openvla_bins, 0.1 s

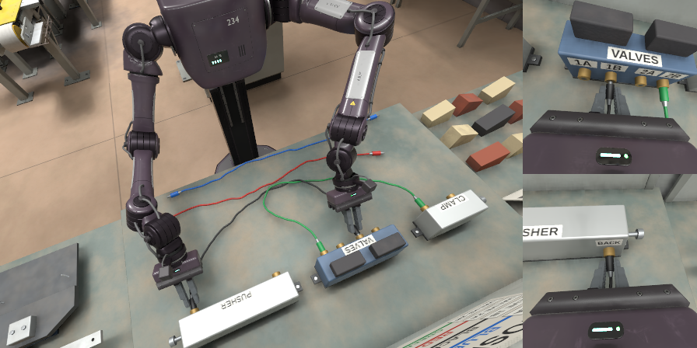R -183 328 676, 26 93 26, -93 32 -19, 14. L 265 150 737, 26 93 25, -93 31 -20, 15. Base. Camera 783, -10 -54 -84

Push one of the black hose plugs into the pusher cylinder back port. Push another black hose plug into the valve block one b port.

128 127 128 128 128 128 0 128 128 128 128 128 128 1 128 128 128
